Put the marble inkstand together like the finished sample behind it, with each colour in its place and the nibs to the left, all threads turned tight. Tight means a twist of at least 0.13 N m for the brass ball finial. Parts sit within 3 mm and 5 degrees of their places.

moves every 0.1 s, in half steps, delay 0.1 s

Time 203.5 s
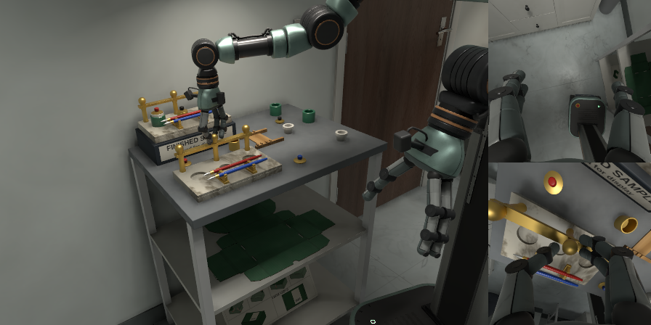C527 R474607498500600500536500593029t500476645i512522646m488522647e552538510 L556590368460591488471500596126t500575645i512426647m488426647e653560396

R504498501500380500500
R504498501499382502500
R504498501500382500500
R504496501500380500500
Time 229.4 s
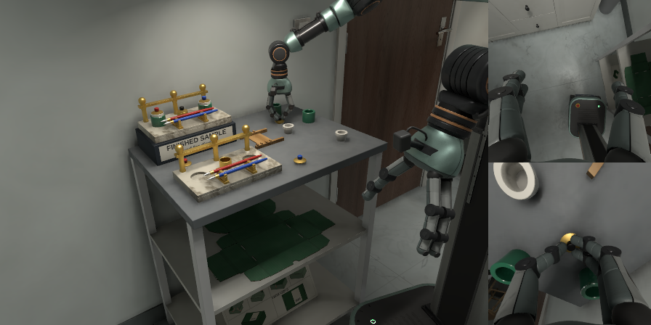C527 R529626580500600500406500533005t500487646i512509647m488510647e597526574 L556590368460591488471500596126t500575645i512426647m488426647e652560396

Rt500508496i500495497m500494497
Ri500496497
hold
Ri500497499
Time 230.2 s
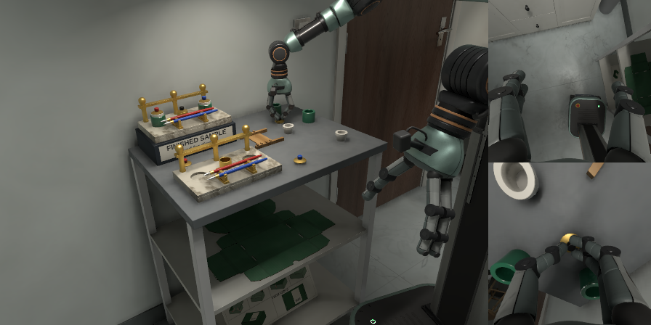C527 R529626580500600500406500533003t500489645i512508646m488509646e597526574 L556590368460591488471500596126t500575645i512426647m488426647e652560396

R499462486500498503500t500507497i500496498m500494498
R495456465500494503500m500493498
R490458440497490503500
R485464415497486503500t500508497m500493497
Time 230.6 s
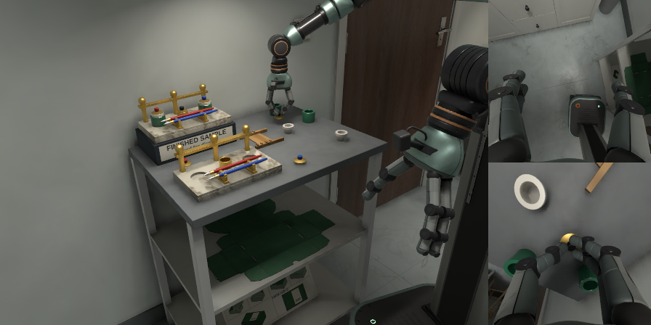C527 R528620575499600500405499530002t500489645i512507646m488509647e597520577 L556590368460591488471500596126t500575645i512426647m488426647e652560396

R478468395498482506500
R472472378498480506500i500496499
R471476376496480505500m500492497
R469478372496480505500i500495498
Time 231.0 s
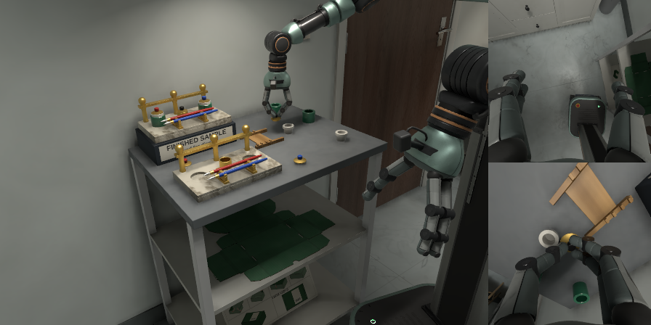C527 R523614554496600498402496518002t500489645i512508646m488509646e597524575 L556590368460591488471500596126t500575645i512426647m488426647e652560396

R469478369495478506500
R467478371495478506500t500509496
R468478374496478505500i500494498m500491496
R465480374496480505500
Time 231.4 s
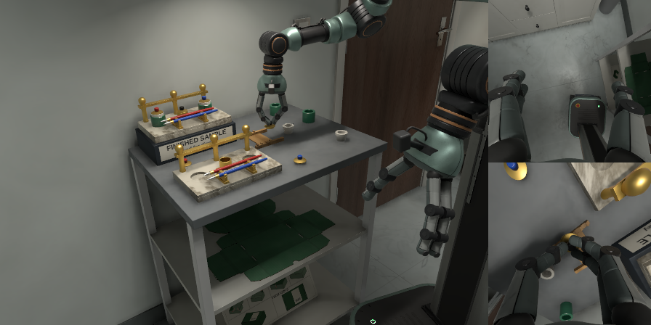C527 R516610528493600494400493503002t500489645i512507646m488509647e596541560 L556590368460591488471500596126t500575645i512426647m488426647e652560396

R461482379496480505500
R449488390496478505500
R435494406496478505500
R417502418496478505500
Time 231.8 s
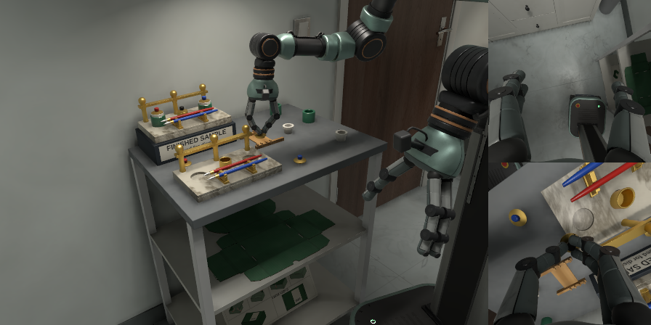C527 R508607507491599491401490491002t500489645i512507646m488509646e589554536 L556590368460591488471500596126t500575645i512426647m488426647e652560396

R407508430496480505500
R411512441495482503500
R425514456496486502500
R449516473497490503500
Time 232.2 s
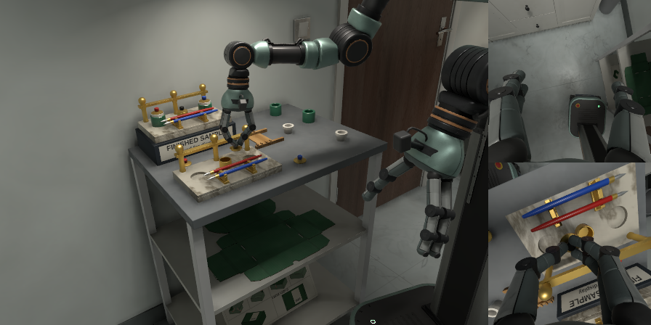C527 R488609490491599486404488475002t500489645i512507646m488509646e573553517 L555590368460591488471500596126t500575645i512426647m488426647e653560396

R469516484
R487512494
hold
R502498501
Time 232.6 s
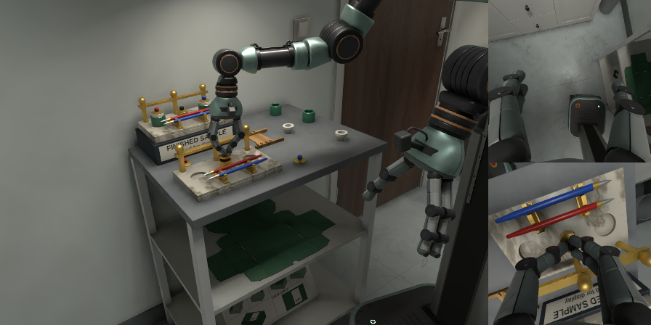C527 R482612487491598485405487472002t500489645i512507646m488509646e566549512 L556590368460591488471500596126t500575645i512426647m488426647e653560396

hold
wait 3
R503498503
hold
hold
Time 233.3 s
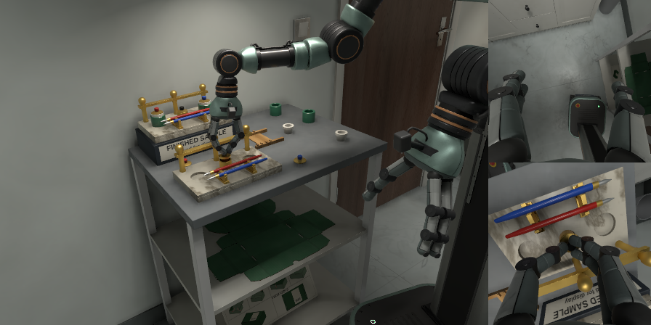C527 R482612487490598485405486473002t500489645i512507646m488509646e566549512 L556590368460591488471500596126t500575645i512426647m488426647e653560396

hold
R500502500503500503500
R500506500505500504500
R502508501
R503504500
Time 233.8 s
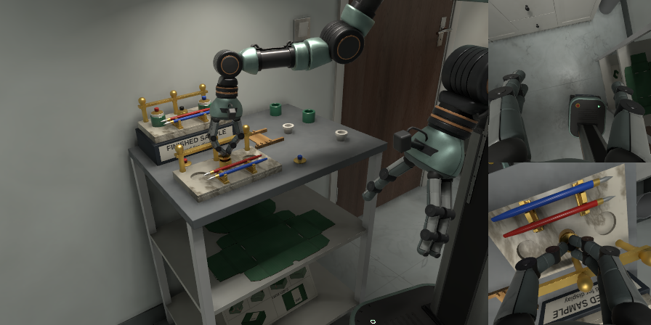C527 R482613487489598486405486472002t500489645i512507646m488509646e566549512 L556590368460591488471500596126t500575645i512426647m488426647e653560396

R503502503502500501500
R503502503506500500500
R501506498517500496500
R498506490525500495500
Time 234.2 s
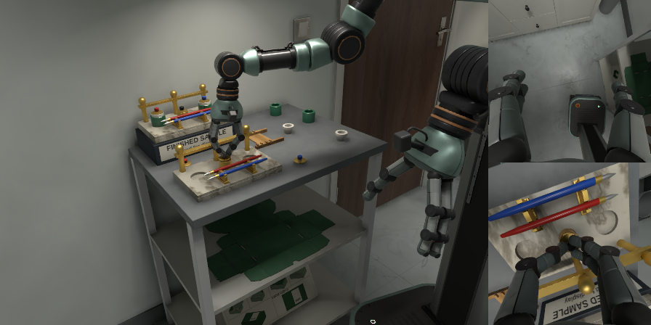C527 R482615488489599488405486472002t500489645i512507646m488509646e566549511 L556590368460591488471500596126t500575645i512426647m488426647e653560396

R498502490521500497500
hold
R502500501
hold
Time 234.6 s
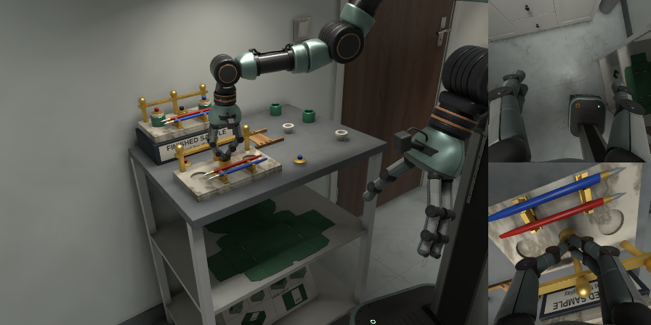C527 R481616487491600500405492471002t500489645i512507646m488509646e564548505 L556590368460591488471500596126t500575645i512426647m488426647e653560396

hold
Rt500507497i500497498m500493497
Rt500502499i500499499m500498499
Rt500499500i500501500m500501500
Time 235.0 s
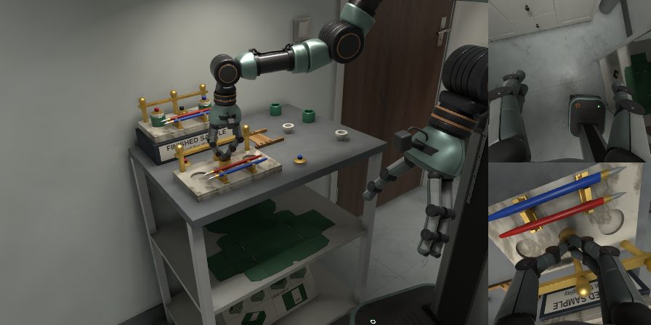C527 R481616487491600500405492471002t500489645i512507646m488509646e564548505 L556590368460591488471500596126t500575645i512426647m488426647e653560396

Rt500498500i500502500m500502500
Rt500497500i500504500m500503500
Rt500496500i500505500m500504500
Rt500495500i500509501m500506500
Rt500497500
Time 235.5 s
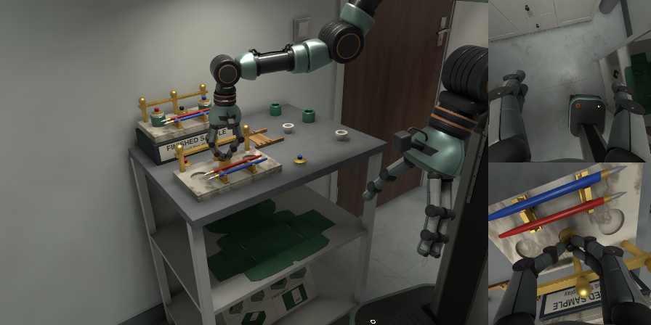C527 R481616487491600500405492471010t500485645i512511646m488513646e564548505 L556590368460591488471500596126t500575645i512426647m488426647e653560396

R503494500t500497500i500506500m500505500
R504476501500498500500t500489500i500512500m500511500
R508456506500496500500t500481500i500519500m500519500
R518436523498494499500t500482500i500518500m500518500
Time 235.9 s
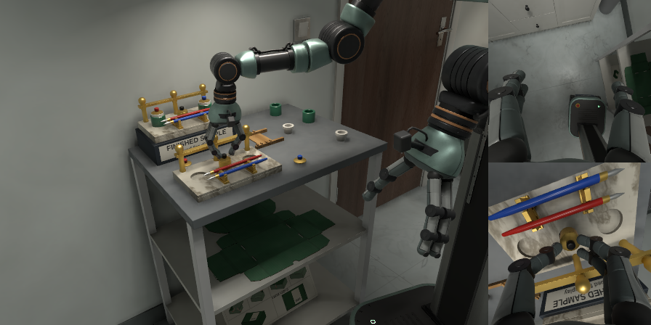C527 R482614487491600500405492470021t500480645i512519646m488519647e564548505 L556590368460591488471500596126t500575645i512426647m488426647e653560396

R529426537500492497500i500512500m500512500
R536436559t500495500
R541456579
R546480604500502497500
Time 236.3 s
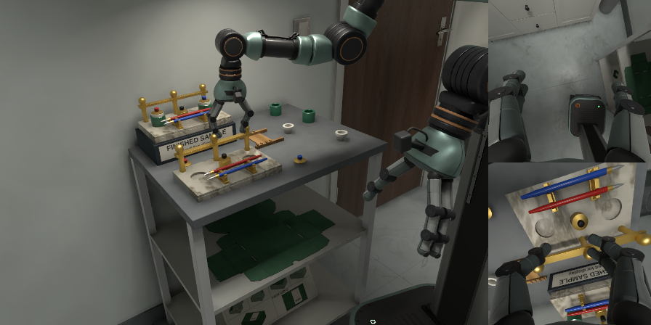C527 R487600496492600500406492466056t500463645i512536646m488536647e568550513 L556590368460591488471500596126t500575645i512426647m488426647e653560396

R546494619500506497500
R548506626500514497500
R548512626500520497500
R550518628500522497500
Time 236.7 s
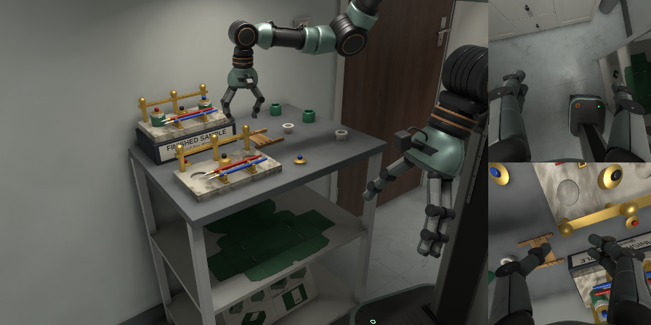C527 R495599517493600500405494470056t500463645i512536646m488536647e576549536 L556590368460591488471500596126t500575645i512426647m488426647e653560396

R548518626500522497500
R548518626500522497500
R550518628500522497500
R551520626500520497500
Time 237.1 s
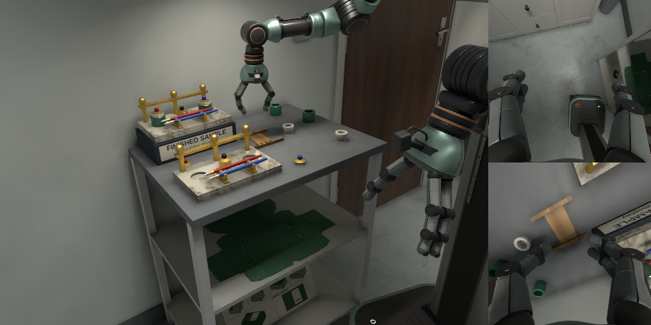C527 R506604547496600501401496487056t500463645i512536646m488536647e585538560 L556590368460591488471500596126t500575645i512426647m488426647e653560396

R550518628500520497500
R548518626500522497500
R548518624498522499500
R549518622498520499500
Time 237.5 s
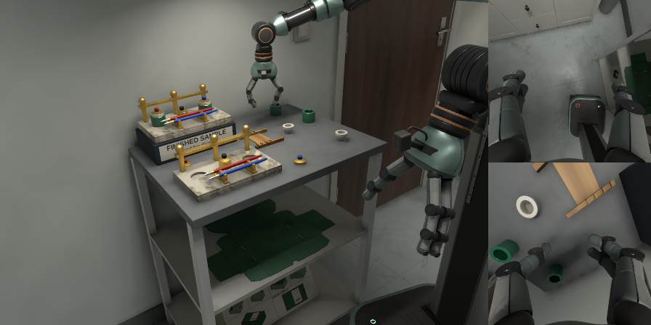C527 R515609573498600501400498503056t500463645i512536646m488536647e590522575 L556590368460591488471500596126t500575645i512426647m488426647e653560396

R546518619500520497500
R542518606500518497500
R536518585500514500500
R527518562500510500500
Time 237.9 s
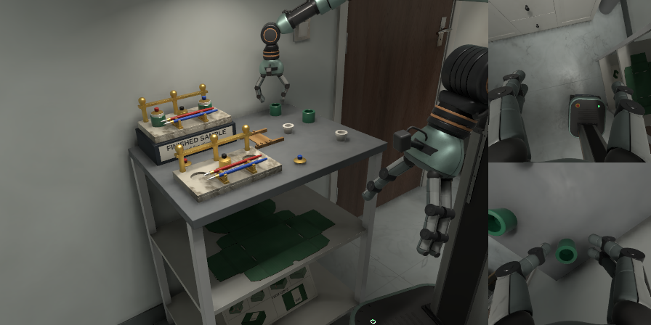C527 R524613596500600500401500516057t500463645i512536646m488536647e591515579 L556590368460591488471500596126t500575645i512426647m488426647e652560396

R519520539501508498500
R510512519
hold
R501498498
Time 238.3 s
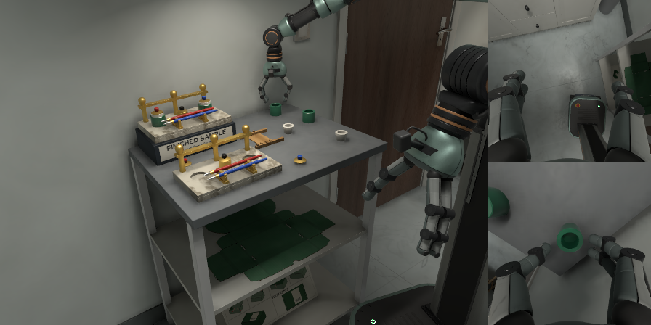C527 R527616604500600500402500520057t500463645i512536646m488536647e591518578 L556590368460591488471500596126t500575645i512426647m488426647e652560396

hold
R503500497
R503512497
R503528497t500503500i500497500m500497500
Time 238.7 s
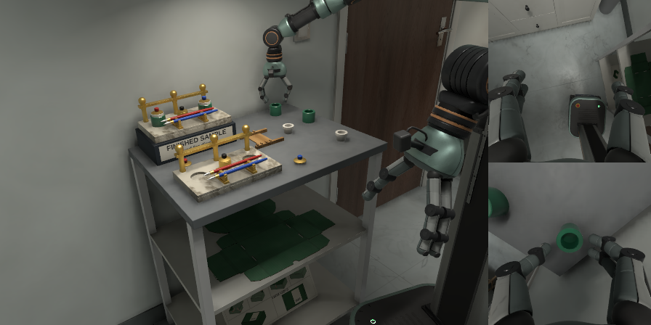C527 R527617604500600500402500520057t500463645i512536646m488536647e591518577 L556590368460591488471500596126t500575645i512426647m488426647e652560396

R504532498t500504500
R504528498t500503500m500497500
R503514500t500505500i500495500m500495500
Rt500505500i500495500m500495500
